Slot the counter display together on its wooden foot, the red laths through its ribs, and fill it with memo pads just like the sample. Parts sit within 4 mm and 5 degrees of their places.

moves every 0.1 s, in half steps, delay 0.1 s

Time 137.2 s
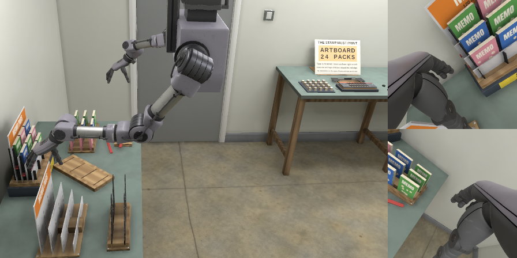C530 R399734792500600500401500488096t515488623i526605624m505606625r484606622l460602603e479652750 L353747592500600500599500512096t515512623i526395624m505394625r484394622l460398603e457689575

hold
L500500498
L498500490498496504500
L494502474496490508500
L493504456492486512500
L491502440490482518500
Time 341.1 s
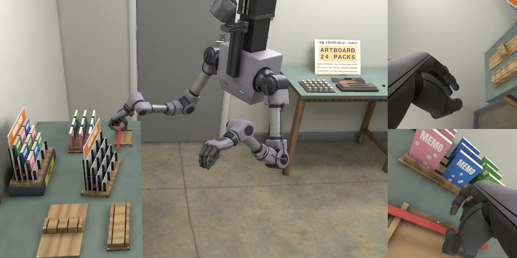C530 R407784732501600503400501508013t515527609i523566610m505544574r489540566l473537559e502756764 L521725569468581450581550529014t515468624i522438625m505439625r488438622l469437610e609752628

Rt500498503i500504505m500500504r500500501
Rt500488512i501516514m500501520r500499513l500498506
Rt500473515i502530515m500522542r500507537l500501527
Rt500466510i503530508m500555544r497544553l496525546
Ri502522500m500553528r495561541l489556539
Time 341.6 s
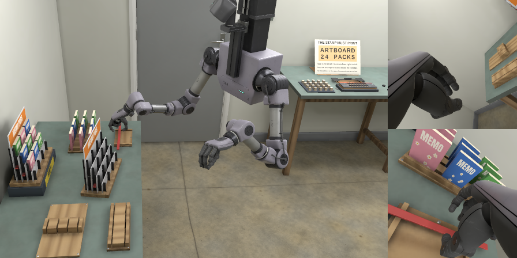C530 R407784732501600503400501508036t515514621i524584624m505546598r489538583l474535569e502756764 L521725569468581450581550529014t515468624i522438625m505439625r488438622l469437610e609752628

Rm500538508r496551516l488558517
Rt500496499m500517500
Rr499512498l497514495
Rl498507496
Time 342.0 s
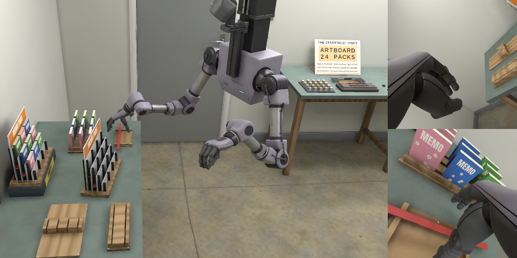C530 R407784731501600503400501508096t515489623i526605624m505603626r485599623l462595607e502756764 L521725569468581450581550529014t515468624i522438625m505439625r488438622l469437610e609752628

Rt500501500i499495501m500498500r500500499l500501500
R500498500498492500500t500505501i499491501m500494500r501493499l501496502
R500496502498482500500t500508501i499489501m500491500r501490499l501493504
R500494506498472502500t500510501i499490500m500490500r501490500
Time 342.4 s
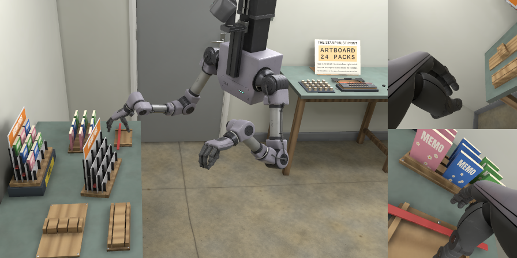C530 R407784731501600502400501506096t515490624i525600625m505603625r484601622l461598605e502756765 L521725569468580450581550529014t515468624i522438625m505439625r488438622l469437610e609752628

R498492508496464502500t500510500i499490500m500490500r501490500l501494502
R500492508496468500500t500510500i499490500m500489500r501490500l501493502
R500494504496478500500t500511500i499489500m500489500r501490500l502492501
R502498500498488500500t500511500i499489500m500489500r501489500l501493500
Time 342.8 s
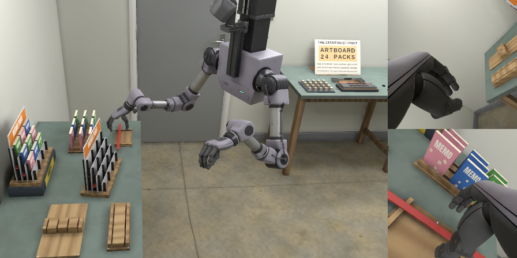C530 R407783733500600501401500483070t515503624i524587625m505590625r486588621l464587610e501754774 L521725569468581450581550529014t515468624i522438625m505439625r488438622l469437610e609752628

R502500500t500511500i499489500m500489500r501489500l501494499
Rt500510500i499489500m500489500r501489500
Rt500510500i500495500m500489500l501495499
Rt500510500i500495500m500495500r500495500l502493500
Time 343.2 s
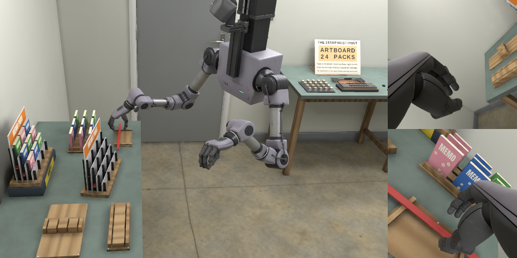C530 R407782733500600500403500478043t515516624i523572626m505576625r487574622l466578610e501753776 L521725569468581450581550529014t515468624i522438625m505439625r488438622l469437610e609752628

Rt500503500m500495500r500496500l501495500
Rt500504500l501496500
Rt500503499i500498499l501497500
Rt501507498i500496499m500498499
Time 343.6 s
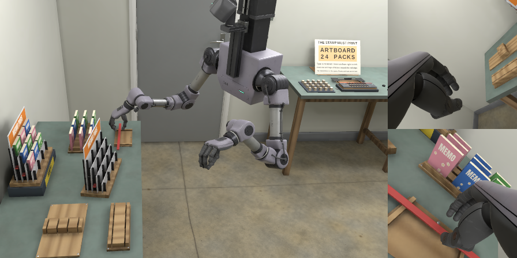C530 R407782733500600500402500478029t515524625i522568626m505568626r487568622l467571610e500753776 L521725569468581450581550529014t515468624i522438625m505439625r488438622l469437610e609752628

Rt500501500i500499500m500499500
Ri500501501m500501500
Rm500501500
Ri500501500
hold
R500504500
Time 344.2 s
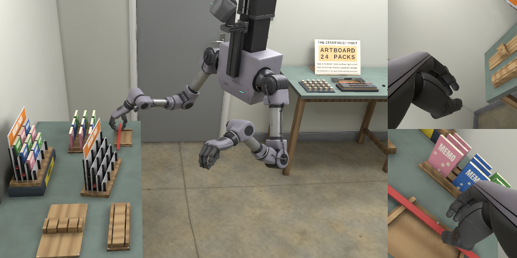C530 R407782733500600500402500478026t515526624i522567625m505567625r487568622l467569610e500753776 L521725569468581450581550529014t515468624i522438625m505439625r488438622l469437610e609752628

R500514500
R500528500
R500540500
R502542500
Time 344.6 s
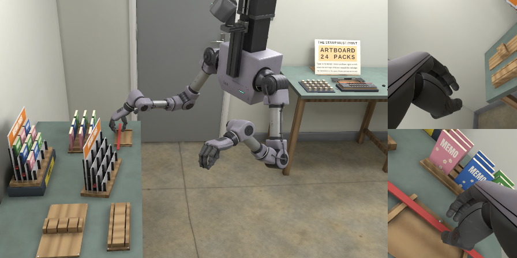C530 R407787733500600500402500478026t515526624i522567625m505568625r487567622l467569610e501754776 L521725569468581450581550529014t515468624i522438625m505439625r488438622l469437610e609752628

R502532500
R500518500
hold
hold
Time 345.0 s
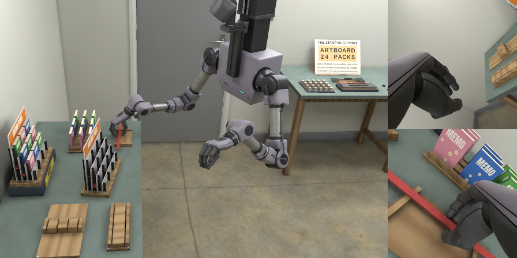C530 R407793733500600500403500478026t515526624i522567625m505568625r487567622l467569610e503755775 L521725569468581450581550529014t515468624i522438625m505439625r488438622l469437610e609752628

Rl500499500
Rt500504500i500496500m500497500r500496500l501496500
Rt500505500i500495500m500495500r500495500l501494500
Rt500505500i500495500r500495500l501494500
Rt500504500i500495500m500495500r500495500l501494500
Rt500504500i500495500m500495500r500495500l501493500
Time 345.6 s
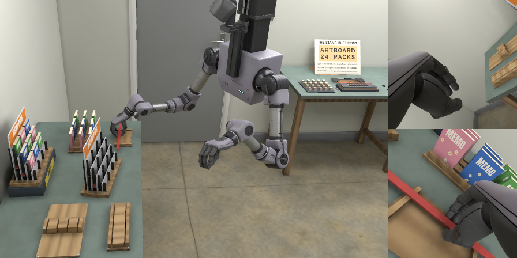C530 R407793733500600500402500478017t515531624i522563625m505563625r488563622l469563610e503755775 L521725569468581450581550529014t515468624i522438625m505439625r488438622l469437610e609752628

Rt500504500i500495500m500495500r500495500l501493500
Rt500499500i500499500m500495500r500495500l501493499
Ri500500499m500495500r500495500
Rt500506499i500496499m500500499r500496500l500499500
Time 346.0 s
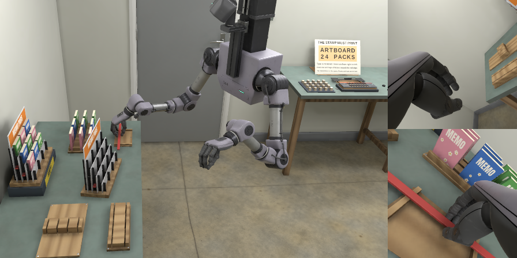C530 R407792733500600500402500478012t515532625i522560626m505558626r488557622l470555610e503755774 L521725569468580450581550529014t515468624i522438625m505439625r488438622l469437610e609752628

Rt501512497i499494498m500501499r500497500
Rt501516495i499493498m500500499
Rt501514496m500498499r500497499
Ri499492498
